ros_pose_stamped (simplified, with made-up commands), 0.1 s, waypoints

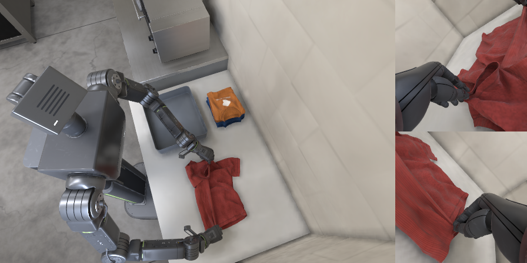R 470 -294 45, 15 8 -99, 89 43 17, 0, tips 13 37 104, 17 42 105, 3 41 107, -10 38 103, -23 40 92. L 449 42 64, 22 -11 -97, -87 44 -25, 0, tips 14 -38 105, 19 -45 106, 2 -38 105, -10 -38 102, -23 -40 91. Base. Camera 441 -277 1208, -4 40 -92, 100 -1 -5
right_pose: {position: {x: 0.4695, y: -0.2936, z: 0.0453}, orientation: {x: 0.528, y: 0.845, z: 0.073, w: 0.045}}
right_gripper: {position: 0.0000}
right_thumb: {thumb_x: 0.0126, thumb_y: 0.0372, thumb_z: 0.1041}
right_index: {index_x: 0.0170, index_y: 0.0422, index_z: 0.1055}
right_middle: {middle_x: 0.0031, middle_y: 0.0413, middle_z: 0.1070}
right_ring: {ring_x: -0.0103, ring_y: 0.0384, ring_z: 0.1026}
right_little: {little_x: -0.0227, little_y: 0.0400, little_z: 0.0919}
left_pose: {position: {x: 0.4487, y: 0.0422, z: 0.0644}, orientation: {x: -0.520, y: 0.845, z: -0.106, w: 0.065}}
left_gripper: {position: 0.0000}
left_thumb: {thumb_x: 0.0136, thumb_y: -0.0384, thumb_z: 0.1049}
left_index: {index_x: 0.0194, index_y: -0.0450, index_z: 0.1064}
left_middle: {middle_x: 0.0021, middle_y: -0.0384, middle_z: 0.1055}
left_ring: {ring_x: -0.0103, ring_y: -0.0381, ring_z: 0.1022}
left_little: {little_x: -0.0235, little_y: -0.0398, little_z: 0.0913}
base: {forward: 0.0000, left: 0.0000, turn_left: 0.000}

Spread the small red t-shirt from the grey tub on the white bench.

right_pose: {position: {x: 0.4838, y: -0.2896, z: 0.0329}, orientation: {x: 0.528, y: 0.846, z: 0.062, w: 0.039}}
right_gripper: {position: 0.0003}
right_thumb: {thumb_x: 0.0150, thumb_y: 0.0591, thumb_z: 0.0935}
right_index: {index_x: 0.0163, index_y: 0.0273, index_z: 0.0986}
right_middle: {middle_x: 0.0038, middle_y: 0.0320, middle_z: 0.1020}
right_ring: {ring_x: -0.0103, ring_y: 0.0388, ring_z: 0.1026}
right_little: {little_x: -0.0231, little_y: 0.0402, little_z: 0.0918}
left_pose: {position: {x: 0.4714, y: 0.0497, z: 0.0439}, orientation: {x: -0.537, y: 0.836, z: -0.090, w: 0.060}}
left_thumb: {thumb_x: 0.0159, thumb_y: -0.0636, thumb_z: 0.0931}
left_index: {index_x: 0.0165, index_y: -0.0277, index_z: 0.0986}
left_middle: {middle_x: 0.0038, middle_y: -0.0318, middle_z: 0.1016}
left_ring: {ring_x: -0.0103, ring_y: -0.0376, ring_z: 0.1022}
left_little: {little_x: -0.0234, little_y: -0.0406, little_z: 0.0913}
base: {forward: 0.0000, left: -0.0001, turn_left: 0.000}
